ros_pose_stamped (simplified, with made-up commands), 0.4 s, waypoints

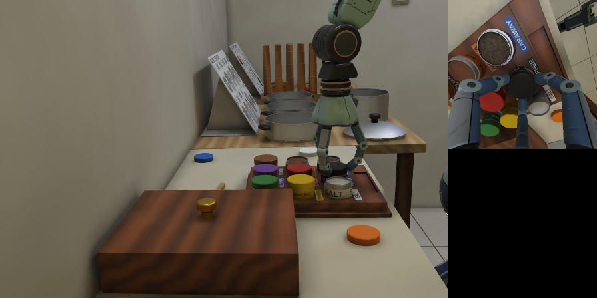R 291 123 67, 0 0 -100, -58 81 0, 48, tips 0 -32 145, 27 16 145, -28 16 145. Base. Camera 300 1046 367, 23 -93 -27, -97 -23 -6
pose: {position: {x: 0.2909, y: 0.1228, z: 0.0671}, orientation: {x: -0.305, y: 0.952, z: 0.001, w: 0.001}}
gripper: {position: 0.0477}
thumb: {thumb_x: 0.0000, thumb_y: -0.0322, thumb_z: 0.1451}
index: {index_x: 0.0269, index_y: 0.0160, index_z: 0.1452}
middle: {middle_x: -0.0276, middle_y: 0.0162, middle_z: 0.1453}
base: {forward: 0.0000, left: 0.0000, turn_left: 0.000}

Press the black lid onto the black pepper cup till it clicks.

pose: {position: {x: 0.2906, y: 0.1224, z: 0.0517}, orientation: {x: -0.305, y: 0.952, z: 0.001, w: 0.003}}
gripper: {position: 0.0327}
thumb: {thumb_x: 0.0000, thumb_y: -0.0030, thumb_z: 0.1315}
index: {index_x: -0.0108, index_y: -0.0061, index_z: 0.1199}
middle: {middle_x: 0.0103, middle_y: -0.0050, middle_z: 0.1204}
base: {forward: -0.0002, left: -0.0001, turn_left: 0.000}
